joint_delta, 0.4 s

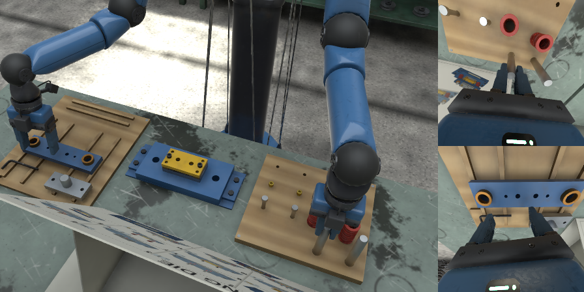R joints 30 23 69 5 -82 -33, 553 -470 58, 20 -1 -98, -4 100 -2, 73. L joints 6 41 48 0 -89 -11, 660 276 104, 0 -1 -100, 9 100 -1, 19. Torso joints 825. Base. Camera 1111 138 842, -64 -14 -75, -22 98 1

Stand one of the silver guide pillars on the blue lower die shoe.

R482503503480454200500 L500500501500500500481 B500500500
